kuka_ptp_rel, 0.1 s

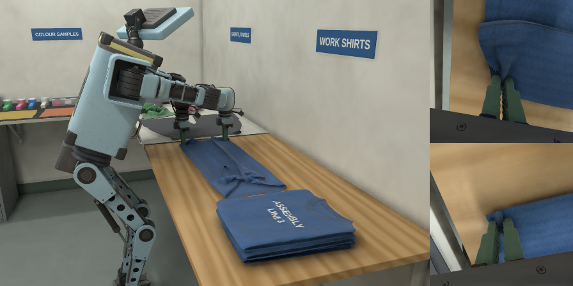R joints 99 -6 -94 55 -102 78 -117, 536 73 17, 1 2 -100, 0 -100 -2, 8. L joints 95 27 -101 125 -116 84 -79, 314 71 17, 0 -1 -100, -1 -100 1, 5. Torso joints 425. Base. Camera -69 -1689 588, 28 91 -30, 95 -30 -1

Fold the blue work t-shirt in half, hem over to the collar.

R: PTP_REL {A1 -0.03, A2 0.16, A3 -0.02, A4 0.14, A5 -0.02, A6 -0.04, A7 -0.01}
R: GRIP(6.1)
L: PTP_REL {A1 -0.07, A2 -0.20, A3 -0.01, A4 -0.16, A5 -0.04, A6 -0.01, A7 0.05}
L: GRIP(4.3)
